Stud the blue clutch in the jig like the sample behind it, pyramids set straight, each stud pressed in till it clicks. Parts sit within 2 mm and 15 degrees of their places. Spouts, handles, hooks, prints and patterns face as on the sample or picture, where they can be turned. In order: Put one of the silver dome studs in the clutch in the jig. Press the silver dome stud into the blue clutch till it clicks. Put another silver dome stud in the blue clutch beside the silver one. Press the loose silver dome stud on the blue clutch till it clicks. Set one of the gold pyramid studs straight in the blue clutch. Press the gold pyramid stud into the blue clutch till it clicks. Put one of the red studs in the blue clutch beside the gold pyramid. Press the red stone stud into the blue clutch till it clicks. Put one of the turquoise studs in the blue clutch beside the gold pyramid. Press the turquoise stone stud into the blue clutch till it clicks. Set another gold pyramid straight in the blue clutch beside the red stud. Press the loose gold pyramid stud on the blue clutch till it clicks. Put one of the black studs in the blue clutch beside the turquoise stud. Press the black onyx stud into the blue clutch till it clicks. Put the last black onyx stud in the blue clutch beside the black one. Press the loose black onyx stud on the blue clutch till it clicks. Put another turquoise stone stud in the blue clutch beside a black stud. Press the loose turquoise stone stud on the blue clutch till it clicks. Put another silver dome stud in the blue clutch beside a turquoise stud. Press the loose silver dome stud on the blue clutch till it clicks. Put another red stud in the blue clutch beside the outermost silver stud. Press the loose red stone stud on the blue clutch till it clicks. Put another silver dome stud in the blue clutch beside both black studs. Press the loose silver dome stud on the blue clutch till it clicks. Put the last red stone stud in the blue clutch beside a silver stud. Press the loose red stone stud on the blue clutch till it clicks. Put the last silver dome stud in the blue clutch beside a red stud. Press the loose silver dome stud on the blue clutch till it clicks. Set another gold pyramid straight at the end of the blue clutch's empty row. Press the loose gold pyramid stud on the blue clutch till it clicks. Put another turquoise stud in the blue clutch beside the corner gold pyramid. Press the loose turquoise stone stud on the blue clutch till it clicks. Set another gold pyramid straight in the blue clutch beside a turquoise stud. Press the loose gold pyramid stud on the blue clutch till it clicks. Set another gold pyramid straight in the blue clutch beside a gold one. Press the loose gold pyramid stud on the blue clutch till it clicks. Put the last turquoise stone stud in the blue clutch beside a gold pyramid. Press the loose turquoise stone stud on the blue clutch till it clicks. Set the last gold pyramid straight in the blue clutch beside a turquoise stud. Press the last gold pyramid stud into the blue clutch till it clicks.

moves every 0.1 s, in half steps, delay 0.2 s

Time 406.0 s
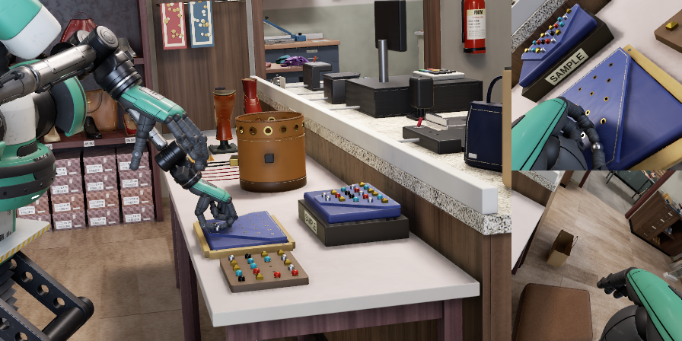C511 R463567599499600500599501484096t515488623i521606624m504606625r487607622l472604602e402533526 L474641759500600500401500484002t518466606i519442608m507456566r490458559l479459553e396529768

Lt500503500i500497499
Lt500503500i500497500
L500494500t500504500i499494500m500500503r500500502l500500502
L500488500t500502500i499495500m500500505r500501504l500501504
L502484500m500500506r500501504l500501504
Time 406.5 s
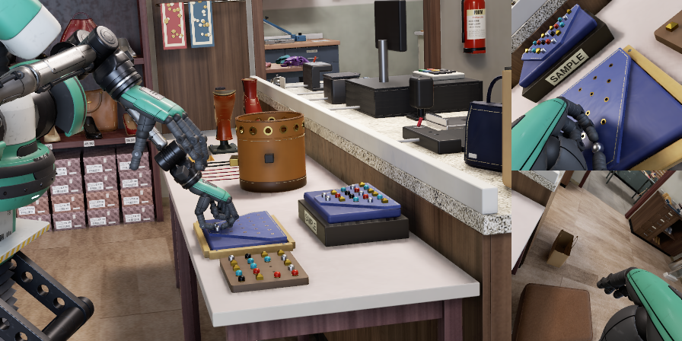C511 R463567599499600500599501484096t515488623i521606624m504606625r487607622l472604602e402533526 L474640759500600500401500484006t517469606i518439608m507456566r490458559l479459553e396528768

L510486502m500500505r500502503l501502503
L516490503r500501503l500500502
L519498505r500500502l500500502
L513508504r500500502
L506518501
